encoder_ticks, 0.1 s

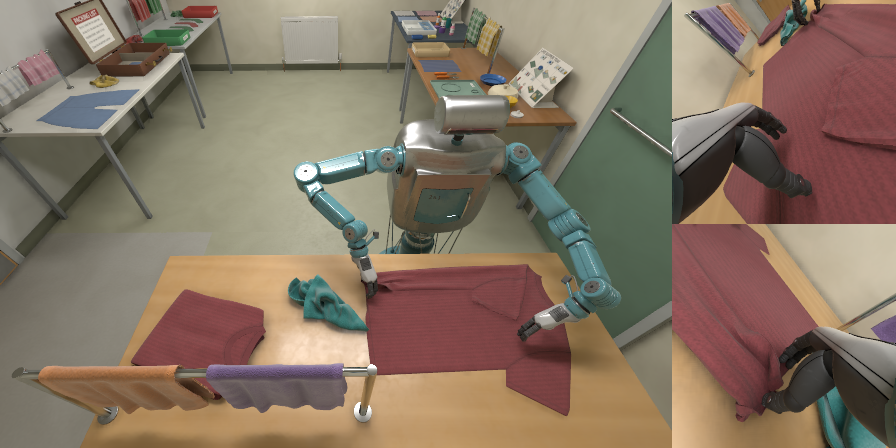R joints 50 83 -60 127 50 -45 37, 444 -320 826, 0 0 -100, 95 32 0, 53, tips 15 13 124, 21 80 125, 4 81 125. L joints 75 30 -53 58 89 -74 -57, 630 202 843, 0 0 -100, -30 95 0, 80, tips 15 1 125, 22 -94 126, 4 -94 125. Torso joints 233. Base. Camera 1061 -435 1793, -70 0 -72, 1 100 -1
2617,2992,1365,3496,2622,1535,2474,53,15,13,124,21,80,125,4,81,125,2897,2388,1447,2704,3057,1204,1403,80,15,1,125,22,-94,126,4,-94,125,233,0,0,2048

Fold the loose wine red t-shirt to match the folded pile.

2632,2995,1378,3498,2640,1513,2480,58,15,10,124,21,82,125,4,82,125,2900,2400,1440,2738,3029,1240,1503,80,15,1,125,22,-93,126,4,-93,125,233,0,0,2048
